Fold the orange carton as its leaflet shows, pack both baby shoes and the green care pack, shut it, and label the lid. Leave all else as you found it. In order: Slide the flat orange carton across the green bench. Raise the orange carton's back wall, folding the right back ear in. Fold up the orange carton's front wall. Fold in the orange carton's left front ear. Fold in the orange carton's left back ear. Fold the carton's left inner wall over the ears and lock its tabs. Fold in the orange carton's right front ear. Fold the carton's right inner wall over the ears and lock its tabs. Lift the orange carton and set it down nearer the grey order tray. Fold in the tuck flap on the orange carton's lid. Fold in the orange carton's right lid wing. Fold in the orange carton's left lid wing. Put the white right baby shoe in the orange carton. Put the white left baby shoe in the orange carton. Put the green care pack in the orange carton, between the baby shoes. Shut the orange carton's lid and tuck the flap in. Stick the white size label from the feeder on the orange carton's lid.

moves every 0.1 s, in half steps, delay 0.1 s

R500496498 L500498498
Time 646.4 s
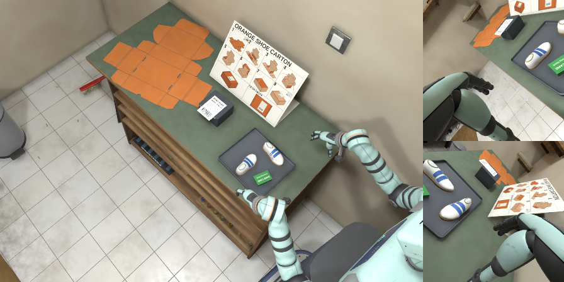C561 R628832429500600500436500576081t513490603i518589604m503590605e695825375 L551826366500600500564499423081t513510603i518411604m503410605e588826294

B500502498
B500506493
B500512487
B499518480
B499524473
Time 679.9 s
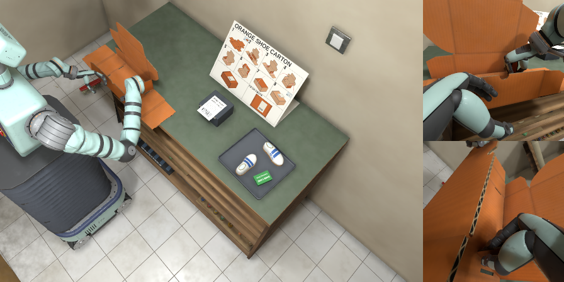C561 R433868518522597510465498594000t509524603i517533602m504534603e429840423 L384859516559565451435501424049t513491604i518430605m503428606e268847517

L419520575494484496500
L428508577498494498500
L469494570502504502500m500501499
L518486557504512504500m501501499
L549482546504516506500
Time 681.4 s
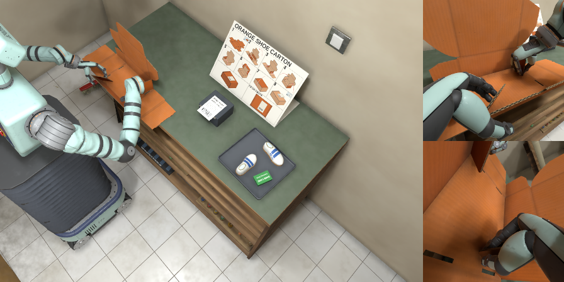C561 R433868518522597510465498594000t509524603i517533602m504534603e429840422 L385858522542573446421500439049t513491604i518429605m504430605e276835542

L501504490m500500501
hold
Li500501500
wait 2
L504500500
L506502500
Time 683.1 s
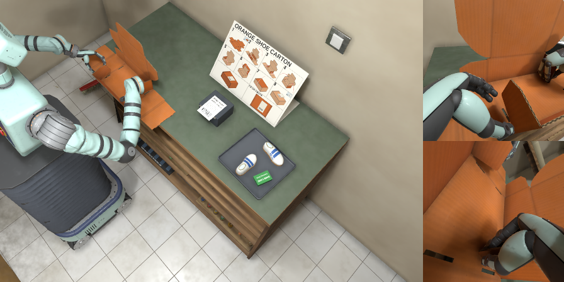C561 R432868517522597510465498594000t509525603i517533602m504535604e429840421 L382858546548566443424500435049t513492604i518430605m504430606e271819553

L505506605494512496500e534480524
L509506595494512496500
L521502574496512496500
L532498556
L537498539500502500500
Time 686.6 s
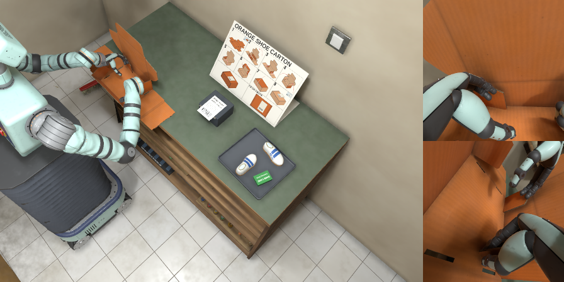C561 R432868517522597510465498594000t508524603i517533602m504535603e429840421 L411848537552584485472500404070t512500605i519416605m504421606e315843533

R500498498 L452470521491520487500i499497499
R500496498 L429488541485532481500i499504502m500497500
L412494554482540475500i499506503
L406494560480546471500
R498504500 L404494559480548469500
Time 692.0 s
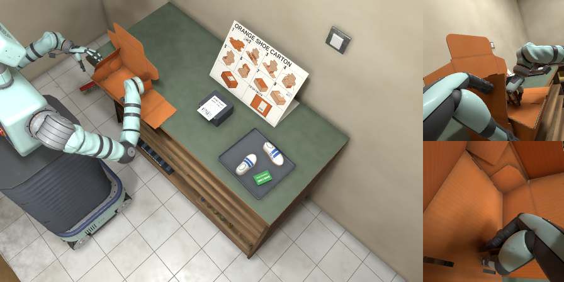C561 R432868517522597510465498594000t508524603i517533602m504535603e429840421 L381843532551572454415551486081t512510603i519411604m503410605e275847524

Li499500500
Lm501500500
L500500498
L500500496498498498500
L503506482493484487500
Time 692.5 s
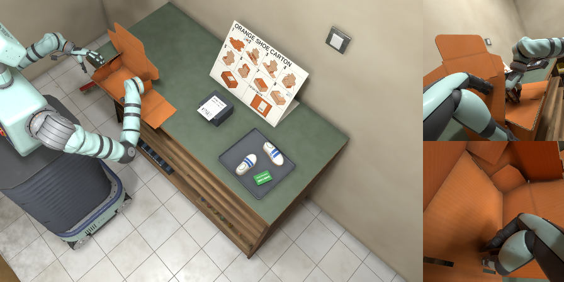C561 R432868517522597510465498594000t508524603i517533602m504535603e429840421 L381843531551573456415551486081t512510603i518411604m503410605e276847524

R500516496 L508510468488468477500
R500516496 L509512463486460471500
L510514467486460471500m502501500e501522364
L519512489493476479500e504508440
L529508514503492488500e513504511
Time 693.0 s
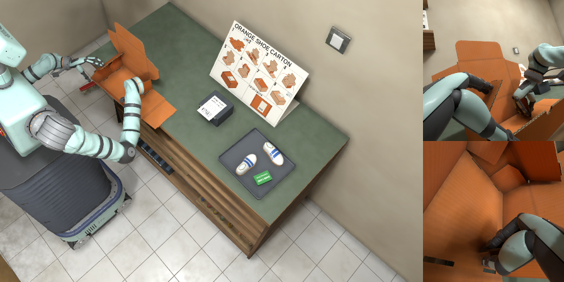C561 R432868517522597510465498594000t508525603i517533602m504535603e429840421 L385846525578554468437566458081t512510603i517411604m504410605e275854495

L532506526507500492500e522504534
L532506528506502496500e526502532
L525506516503504510500m499502501
L518504505502506528500m498502501
L516504503501508536500
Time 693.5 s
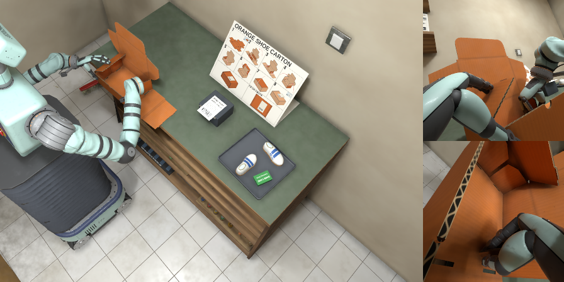C561 R432868517522597510465498594000t508524603i517533602m504535603e429840421 L391847529574559469433564462081t513511603i518411604m505409605e281854505

L516504503499506538500
L516506503497502546500t499498500m498502501
L516508503494500552500m498503501
L516510505493496550500
L514512507495494548500
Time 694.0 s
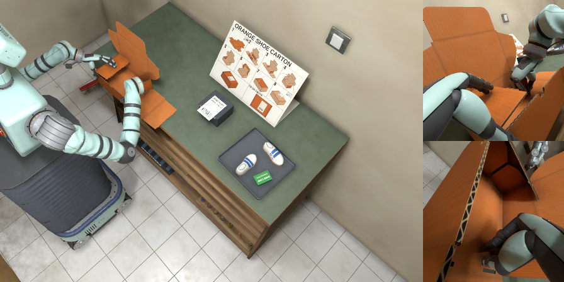C561 R432868517522597510465498594000t508524603i517533602m504535603e429840421 L395850530544582465413531462081t513510603i518411604m504410605e292853517

L510514503503490546500
L506514500511484545500t499498500e556490524
L504516500519482541500t499497501e555494512
L502516500523484538500t500496501e552494506
L498516502525486538500t500495501
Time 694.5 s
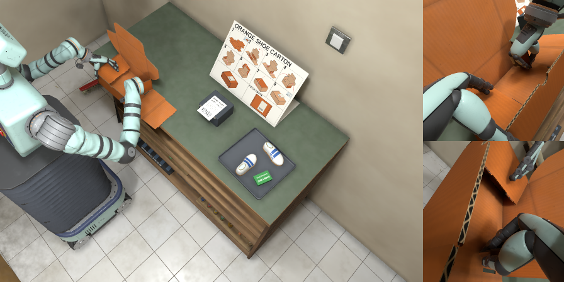C561 R432868517522597510465498594000t508524603i517532602m504535603e429840421 L395855530513597479413501451081t512511602i518411604m505410606e305850524

L494516502524488536500t500494502m497502500
L492516503520490533500t500494501e540492501
L492516505516494529500e530492504
L483520507509512515500e489494517
L477524508498528500500t499498500m498505501
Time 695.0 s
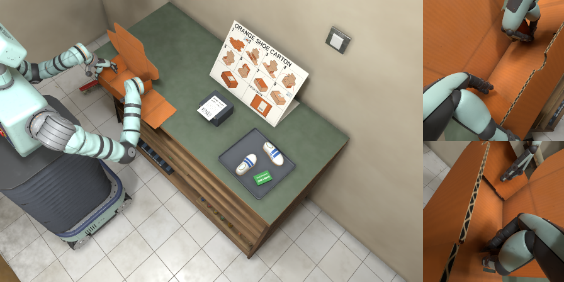C561 R433868517522597510465498594000t508524603i517532602m504535603e429840421 L392859531489599497415489448081t514506603i518411604m503409605e312848525

L481518509494524496500
hold
hold
hold
L489506507500534496500t498496502i500502500m500504500
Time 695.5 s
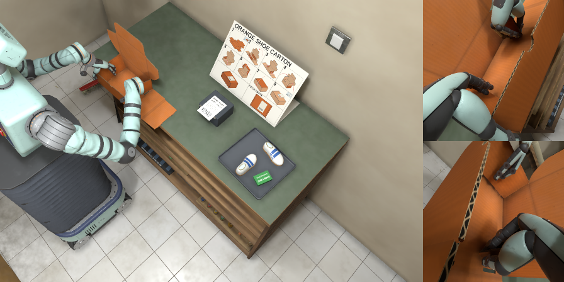C561 R432868517522597510465498594000t508524603i517532602m504535603e429840421 L390861532490599496410490457081t514506603i518411604m502410605e307847528

L481508515501570490500t499494502i500507501m501508500
L488508525499584486500t499495501i500512501m501512500
L504506530497584486500t499499500i500514500m501512500e475470546
L516502529497580490500i500512500m500498500e507470541
L521500521498578496500i500512500m500494500e529466540
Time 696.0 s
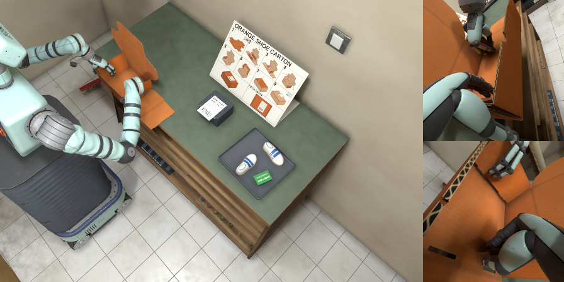C561 R432868517522597510465498594000t508524603i517532602m504535603e429840421 L390863538499600501404499527066t513502604i517427605m504421605e299840542

L521498514498572498500t500499500i500505500m500501500e542466533
L520498507498560500500t500492501m500508500e546472523
L520498499494538502500m500508500
L518500495492518503500t500492501i500501500m500505500
L510500495494506502500t500495500i500502500m500503500
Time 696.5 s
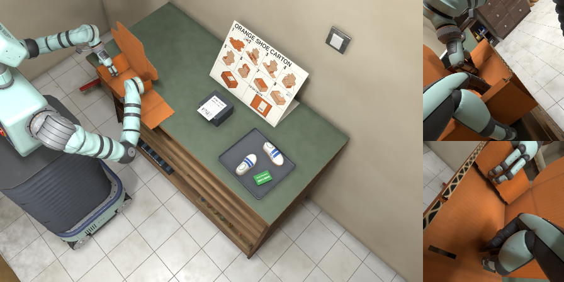C561 R432868517522597510465498594000t508524603i517532602m504535603e429840421 L395863539498600497426501567055t513496605i518432605m504424605e310833547

Lt500496500i500503500m500503500
Li500503500
Lt500497500i500504500m500503500
Li500504500
Lt500497500i500504500m500503500
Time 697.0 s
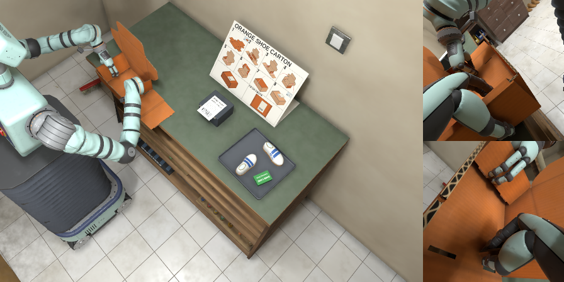C561 R432868517522597510465498594000t508524603i517532602m504535603e429840421 L395863539499600496426502567048t513492605i518434605m504428605e311833547

L500500500t500496500i500504500m500503500
L500502500t500496499i500504499
Lt500496499i500505499m500503499
Lt500496499i500506499m500503499
hold
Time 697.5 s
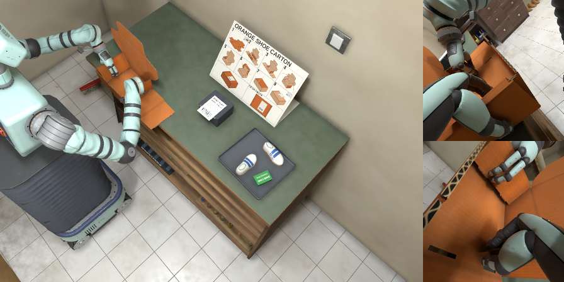C561 R432868517522597510465498594000t508524603i517532602m504535603e429840421 L395863539498600496426501567041t513489604i518437605m504432605e311833547

hold
Li500503500
L504500502500502500500
L513502511494508502500
L523504520488514501500
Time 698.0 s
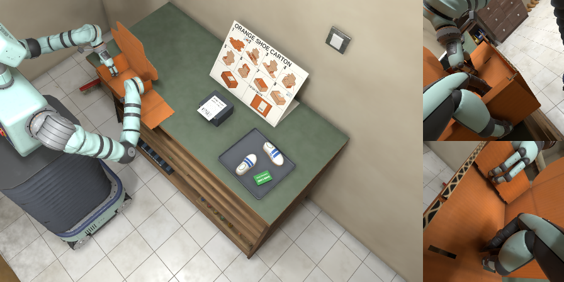C561 R432868517522597510465498594000t508524603i517532602m504535603e429840421 L396863540498600494428502569040t513488604i518439605m504433604e313832547

L519502517490510501500
L507500509496504500500
L498500504
R500516498 L496500506t499493499i500505499m500504500
R500512500498500504500 L496498506t499493499i500506499
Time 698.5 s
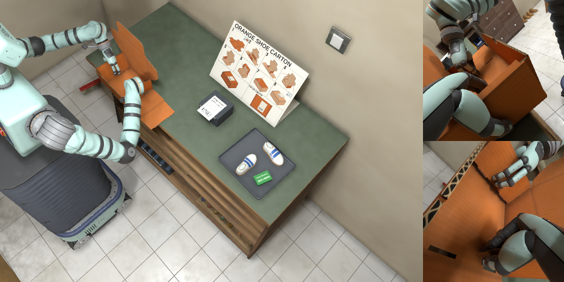C561 R432868517522597510465498594000t508524603i517532602m504535603e429840421 L398864542498599490431506572037t513486604i518439605m504434604e316831548

R502506500496500506500 L496498506t499493499i500508499m500504500
R502504500496500506500 L496498506t500493500i499509499m500504500
R502500500496500506500 L496498504t500493499i499509498m500504500
R504496502496498506500 L496498504t500492499i499509498m500505500
R504492502496498506500 L496496504t500491499i500509498m500505500
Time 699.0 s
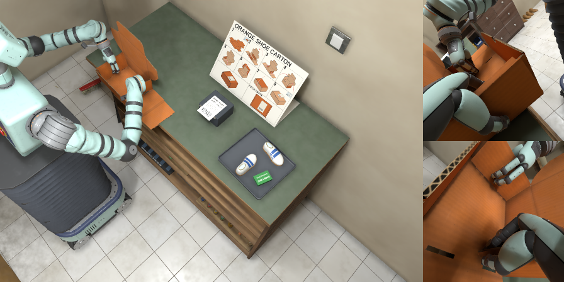C561 R433867517518598506465501594000t509524603i517533602m504535604e431839423 L397864544497599490431506572024t513480604i517446604m504440604e315831548

L496496502t500490498i500508498m500504499
L496498500t501489497i500509497m500505499
L492498503496500496500t501488497i500509497m500505499
L489496507493500491500t500488497i500509498
L489498507487498489500i500510497m500503500
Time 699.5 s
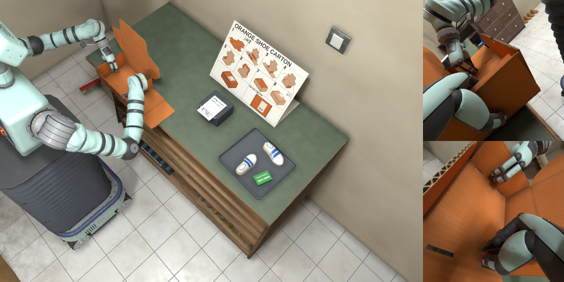C561 R433867518516599505464501593000t509525603i517533602m504536604e432838424 L396864545500599488431508572011t513473603i518451604m504447603e313831549

L492498505485498487500t500488496i499513495m500504499
L494498500491498491500t501487496i499515494m500504499
R498498498500498500500 L494498494498496498500t501487496i499515494m500504499
R498498496500496500500 L493498491500496500500t501486495i499516493m500504499
R498500496500496500500 L495498492t501484494i498516493m500504499
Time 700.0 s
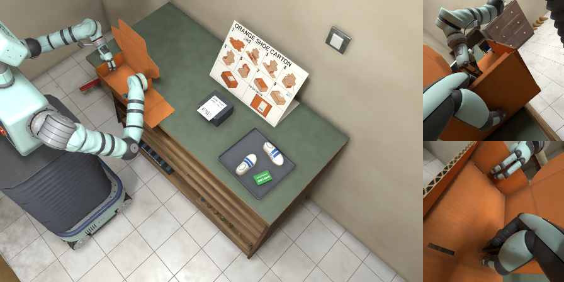C561 R433867517516599505463501593000t508525603i517533602m504536604e432837424 L394864545507598480430519569005t513471603i520454604m504452603e309834547

Rt506525490m501491494 L496498494500498500500t501482493i497517492m500504499
Lt502480492i498517492m500504499
Lt504479491i501518491m500505498
Lt504477491i500520491
Lt503477490i499521490m500506497
hold
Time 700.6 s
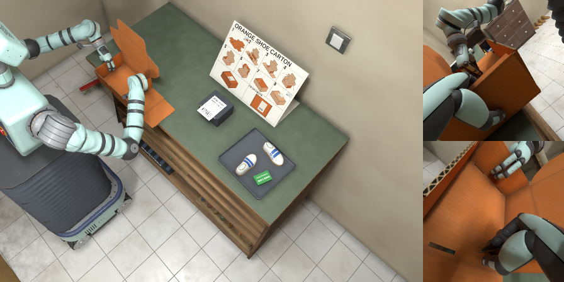C561 R433867517516599505462501592000t508525603i517533602m504536604e432837423 L394864545507598481429519568004t512471603i517455605m504453603e308834547

L498496498
L498494498
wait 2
L498498498
hold
L498502498t503480492i499518491m501505498
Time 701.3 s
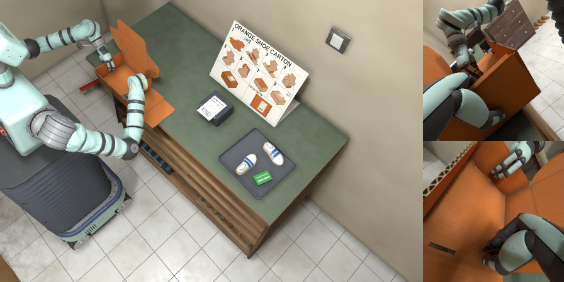C561 R433867517516599505462501592000t508525603i517533602m504536604e432837423 L394864544507598480429519568004t512471603i517455605m503454603e308834547

L500510498t503483493i499516492m501504498
L500518498t502484495i499515493
Rt507525490m501490493 L498526496t501486495i498514493
L496532496t501484494i497511495m499502500
L498534498m499501500
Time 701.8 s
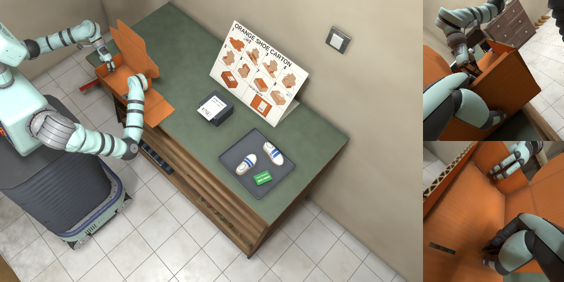C561 R433867517516599505462501593000t508525603i517533602m504536604e432837424 L394865544508598481429519568004t513472604i522456605m504454602e309834546

L496534498t501485495i495510496
hold
hold
R500496502t506519494i498491495m501492495 L500528496513502517500t502484494i499514494m501503499
R500494502t502507499i500497499m500497499 L502528494524502528500t503476490i499518491m501506498
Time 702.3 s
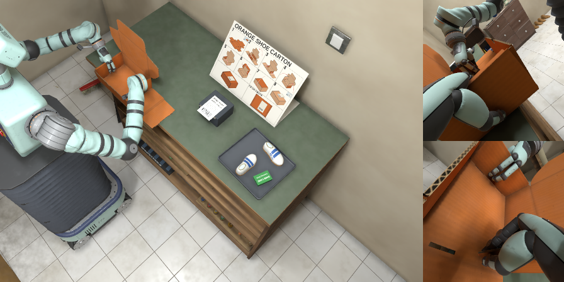C561 R433867517516599505462501593000t508525603i517533602m504536604e432837424 L394866545507598482429517569004t513470603i517454606m503453603e310834547

R502492502t500499500i500501500m500501500 L502526494517502519500t503476489i499519490
R502482500t500499500 L500520498505500508500t503475489i499519490
R498438498t500499500i501502501m500502500e516484507 L498518498
R496400494500502502500t500499499i500502501m500503500e529470512
R499408486501510510500t501496499i500508501m500508500
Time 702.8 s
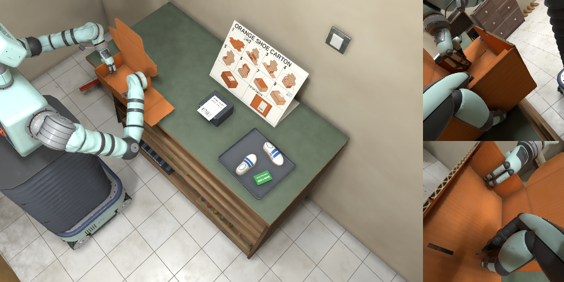C561 R432858517515599505462501593002t508521604i517535603m504538604e436834425 L394867544496600493429502570003t513471603i518456605m504455603e312832548

R502438478504522522500t503491500i501520502m500517501
R504464470508532535500t504487501i501525502m500519501
R506482466507538541500t503485501i501523502m500519501
R506492464509540545500t502484501i500523501m500518501
R507496462509542545500t502485501i500522501m500518501e472530446
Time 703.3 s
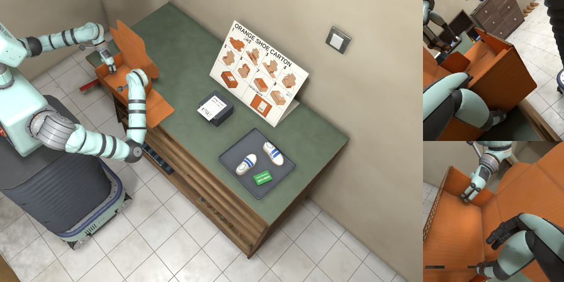C561 R432845510490599510489489599041t511507604i518561605m503560605e436835415 L394867544495600493429502570003t513471603i518456605m504455603e312832548

R507498460509542545500t502487500i500521500m500522500e466532445
R505498462509542543500t501490498i500514499m500521499e462530445
R505502462509542543500i500510498e458528445
R505506458509542545500e452528445
R503512454509542545500e442530444
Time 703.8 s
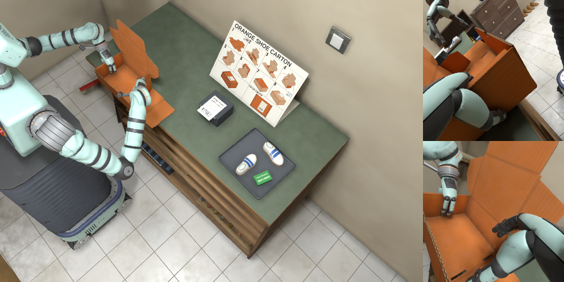C561 R433845500461588528530484594081t513491604i518586605m503587605e428842402 L394867544495600493429502570003t513471603i518456605m504455603e312832548

R503520452507540543500m500501500e432528445
R505530452507538541500
R505540458507534537500
R504562474504524524500
R503574490503512512500
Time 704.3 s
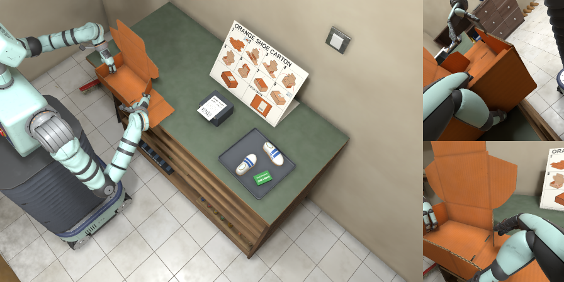C561 R434853488444564553568498573081t513490603i518589604m503590605e406850387 L394867544495600493429502570003t513471603i517456605m504455603e312832548

R502550498
R500516502
R500502502
hold
hold
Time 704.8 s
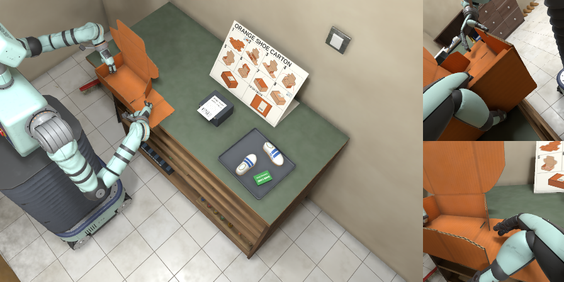C561 R434862487444561556570500571081t513490603i518589604m503590605e402851387 L394867544495600493429502570003t513472603i517456605m504455603e312832548

hold
R518498523e514504527 L496522500
R537498545e531504550 L496526500
R536498557
R524498562
R504498560
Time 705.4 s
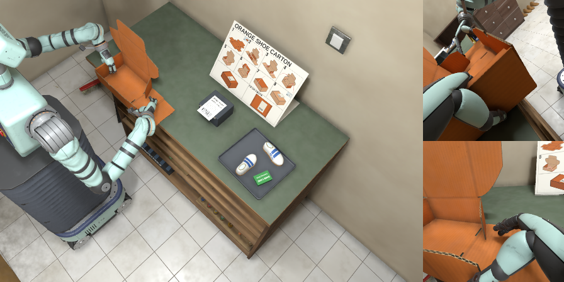C561 R440862496444561556570500571081t513489603i518589604m503590605e409851398 L394867544496600493429502570003t513472604i517456604m504455603e312832548

R482498555
R466498552 L496524500
R456496551
R452498551t502501501
R450498555
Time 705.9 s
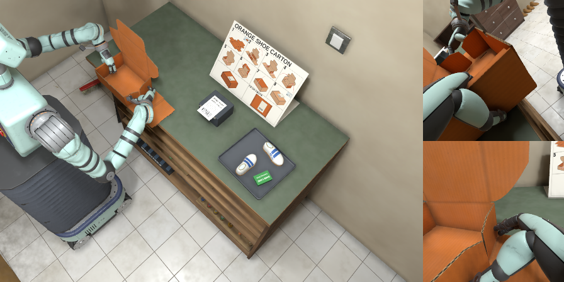C561 R434861511444561556570500571081t511489603i517590604m503590605e406853408 L394867544496600493429502570003t513472604i517456604m504455603e312832548

R450498557e490504533
R456498551t503502500i501501500e504498524
R476498534e513496515
R493500518t502500499e516494507
R498500506e508498501
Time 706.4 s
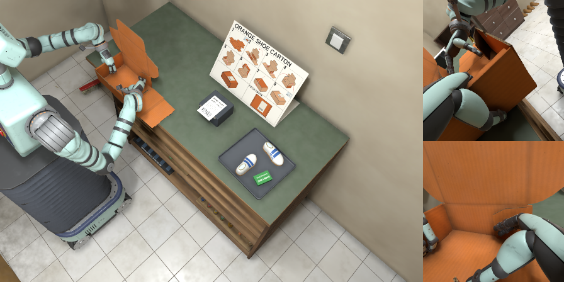C561 R423861522444561556571500571081t514492603i518589604m503588605e407853414 L394867544496600493429502570003t513472604i517456604m504455603e312832548

R494498498e498500494
R481498483m501502500e487506481
R474498472t499500500
R481500481
Rt499501500m500501500
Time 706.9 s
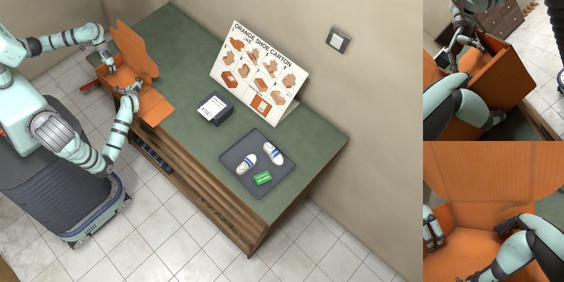C561 R419861519444562556571499571081t515493603i518589604m504590605e404854410 L394867544496600493429502570003t513472604i517456604m504455603e312832548

Rt499500500
Rt499500500
hold
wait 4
Rm500500499
R502500500
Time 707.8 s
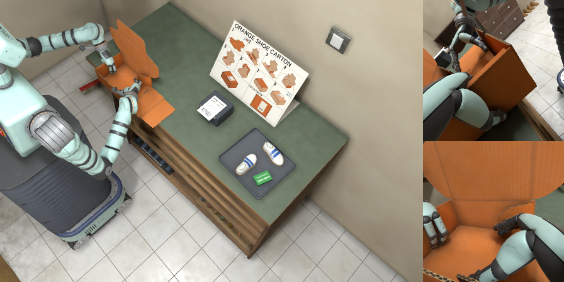C561 R419861519444561556570500571081t514495604i518589604m504590605e404854410 L394867544496600493429502570003t513472604i517456604m504455603e312832548

R531500484 L496520500
R573500459t499499499 L496516500
R592500440m500500501
R591498430t499497500 L496516500
R567498427506504504500t500496501e518482439 L496514500
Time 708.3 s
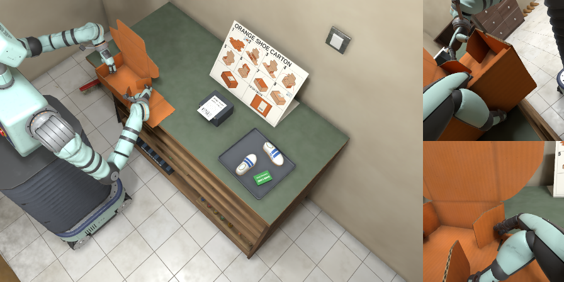C561 R437862507444561556570500571081t513494603i518589604m504590605e415849400 L394867544495600493429502570003t513472604i517456604m504455603e312832548

R537500426515510511500t500496500e478496436
R514506415527516518500e441506424
R503508398536524525500e410508417
R498510388542528529500e389508428
R498510388544530529500e377508453
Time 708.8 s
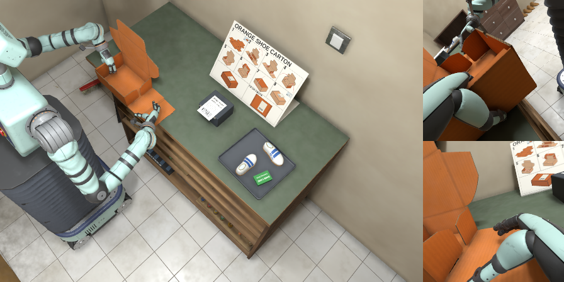C561 R442862481447533578582496557081t513489603i518589604m504590606e398849379 L394867544495600493429502570004t513472604i517456604m504455603e312832548

R498512388544530529500e377508479
R498512390544528529500
R496514414537524523500
R494520447525516514500
R493540479513506509500
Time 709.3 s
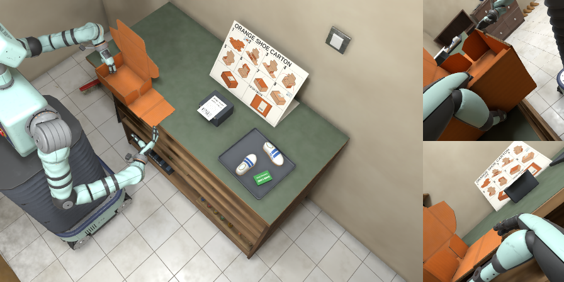C561 R442865457465494593593499536081t513489603i518589604m504590606e373850378 L394867544495600493429502570003t513472604i517456604m504455603e312832548

R494562502
R492554522
R489528539
R489510547
R491500545
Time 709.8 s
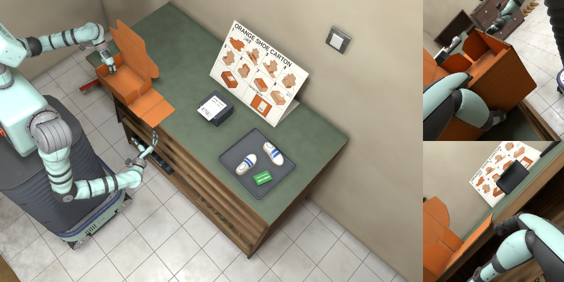C561 R440876462465491593594500535081t513489603i518589604m504590606e373853385 L394867544495600493429502570003t513472604i517456604m504455603e312832548

R494498532
hold
hold
hold
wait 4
R500480498497494492500
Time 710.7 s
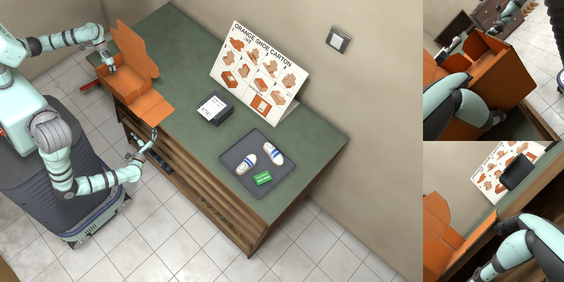C561 R439876467465491593594500535081t513489603i518589604m504590606e373854389 L394867544495600493429502570003t513472604i517456604m504455603e312832548

R502460496493488483500
R506452498492482477500
R508448503492476471500e555490462
R509444511495470460500e570490473
R511444519499466450500
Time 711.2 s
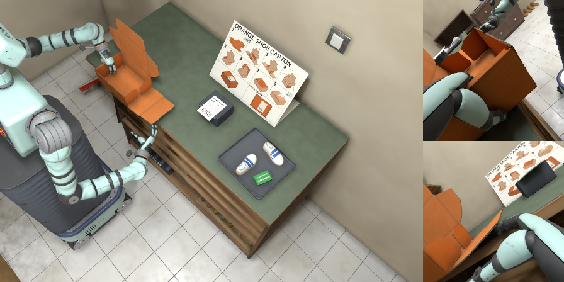C561 R440865467450506586585484550081t513489603i518589604m504590606e385852380 L394867544496600493429502570003t513472604i517456604m504455603e312832548

R510446527508462442500
R510448533512458439500
R505452542519460435500
R498456552525466436500
R494460562526470438500
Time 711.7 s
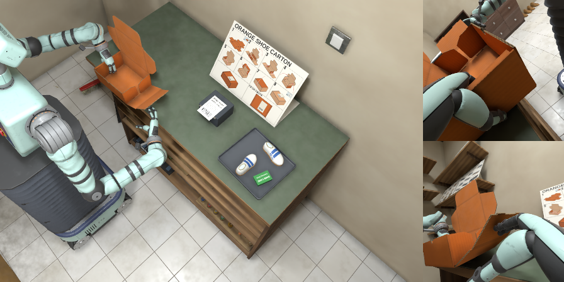C561 R442853475434533567540440569081t513490603i517589604m504590606e406851390 L394867544496600492429502570004t513472604i517456604m504455603e312832548

R491464568528470438500
R489472571530468438500
R485476575528466440500
R479478573520466441500
R471480566508468444500i500501499
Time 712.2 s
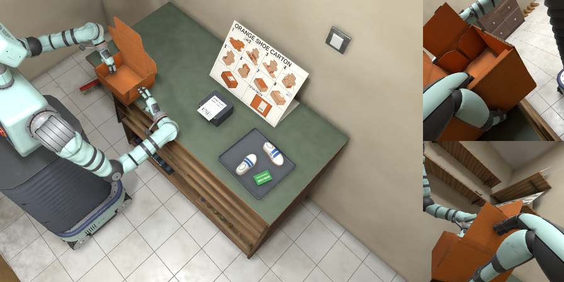C561 R439846494440553559477417551081t513490603i518589604m504589606e421846411 L394867544495600493429502570003t513472604i517456604m504455603e312832548

R466484552487480451500
R465490538471494460500
R468502530466500466500m499501499
R470512528470500470500
R481508519481500481500i500503499
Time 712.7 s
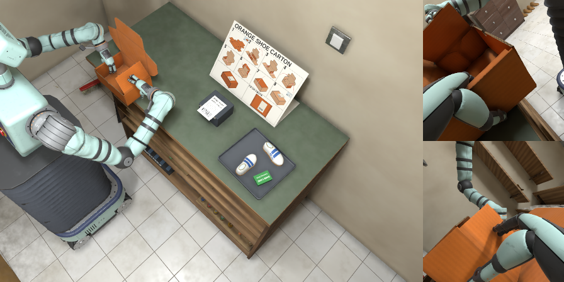C561 R431845505460583539441444558081t513489603i518586605m503588605e429841418 L394867544495600493429502570004t513472604i517456604m504455603e312832548

Rm500502500
Rm500502500
hold
hold
R489514511487500487500t500507502i500494501m500494501
